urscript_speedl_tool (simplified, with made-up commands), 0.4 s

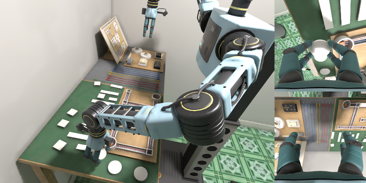R 100 297 975, 0 100 0, -15 0 -99, 112, tips 19 -66 131, 19 66 131, -19 66 131, -19 -66 131. L -90 594 343, 0 100 0, 42 0 91, 39, tips 19 27 131, 19 -28 131, -19 -28 131, -19 28 131. Base. Camera 658, 6 62 79, 99 -10 0

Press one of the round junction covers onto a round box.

right: speedl(in_tool([0.000, -0.001, 0.000, 0.00, 0.00, 0.00]), a=5)
right: rq_move(0)
right: set_thumb([0.000, 0.000, 0.000])
right: set_index([0.000, 0.000, 0.000])
right: set_middle([0.000, 0.000, 0.000])
right: set_ring([0.000, 0.000, 0.000])
left: speedl(in_tool([-0.005, 0.146, 0.002, 0.00, 0.00, 0.00]), a=5)
left: rq_move(200)
left: set_thumb([0.000, 0.000, 0.000])
left: set_index([0.000, 0.000, 0.000])
left: set_middle([0.000, 0.000, 0.000])
left: set_ring([0.000, 0.000, 0.000])
set_base([0.000, 0.000, 0.000])
